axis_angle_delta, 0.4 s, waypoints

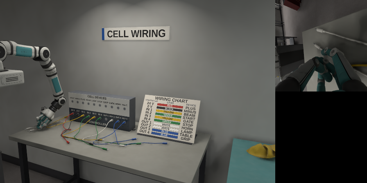R 431 128 32, -62 33 -71, 22 -79 -57, 21, tips 0 28 97, 13 -4 146, -7 -11 122, -8 12 147, -26 -8 109. Base. Camera -724 -1243 643, 89 42 -20, 43 -90 1

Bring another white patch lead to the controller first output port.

position: -0.7 1.2 -2.1; rotation: 0.00 -0.07 1.00 2.2; gripper: 2.3; thumb: 0.0 -0.1 0.2; index: 0.0 0.0 0.0; middle: -0.2 -0.2 -0.4; ring: 0.0 0.0 -0.1; little: 0.0 0.0 0.0
base: 0.0 0.0 0.0
